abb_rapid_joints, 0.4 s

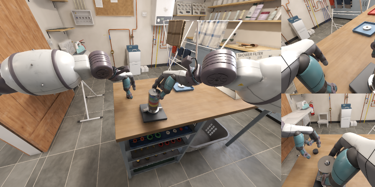R joints 113 66 -71 134 -112 57 -97, 622 -98 1004, -2 57 -82, 100 4 0, 32, tips 21 23 153, 22 97 155, 8 54 83. L joints 127 47 -90 117 65 -58 70, 723 20 945, -4 -29 -96, -97 24 -3, 40, tips 22 -17 153, 21 -99 154, 9 -55 92. Torso joints 323. Base. Camera 254 -5 1286, 79 -4 -61, -5 -100 0
T_ROB_R: MoveAbsJ [113.3,66.2,-70.7,134.4,-111.9,56.9,-96.9], vmax, fine, tool0;
T_ROB_R: g_MoveTo 32.0;
T_ROB_R: Set_thumb [21.4,23.2,153.1];
T_ROB_R: Set_index [21.9,97.1,154.7];
T_ROB_R: Set_middle [8.4,54.1,82.8];
T_ROB_L: MoveAbsJ [126.7,46.8,-90.3,117.4,64.6,-58.4,70.3], vmax, fine, tool0;
T_ROB_L: g_MoveTo 39.8;
T_ROB_L: Set_thumb [21.8,-16.5,153.1];
T_ROB_L: Set_index [21.2,-98.7,154.4];
T_ROB_L: Set_middle [8.6,-54.7,92.4];
Set_torso [322.5];
Set_base [0.0,0.0,0.0];

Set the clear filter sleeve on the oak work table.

T_ROB_R: MoveAbsJ [117.5,65.1,-67.6,133.0,-105.4,61.0,-98.2], vmax, fine, tool0;
T_ROB_R: g_MoveTo 17.1;
T_ROB_R: Set_thumb [22.4,36.6,151.0];
T_ROB_R: Set_index [23.4,82.9,153.3];
T_ROB_R: Set_middle [8.4,55.1,78.8];
T_ROB_L: MoveAbsJ [121.5,51.8,-85.8,125.3,62.0,-50.7,85.3], vmax, fine, tool0;
T_ROB_L: g_MoveTo 40.1;
T_ROB_L: Set_thumb [21.8,-17.4,153.0];
T_ROB_L: Set_index [21.4,-99.2,154.7];
T_ROB_L: Set_middle [8.6,-54.6,92.0];
Set_torso [324.2];
Set_base [0.0,-0.1,0.0];
